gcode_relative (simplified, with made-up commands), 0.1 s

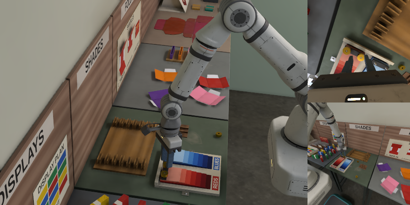R 522 78 68, 0 0 -100, 54 -84 0, 34. Base. Camera 413 1366 1067, 11 -85 -51, -99 -16 5

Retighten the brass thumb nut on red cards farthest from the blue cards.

G91 G1 X-0.3 Y6.5 Z0.4 A0.0 B0.0 C4.3 S34.5
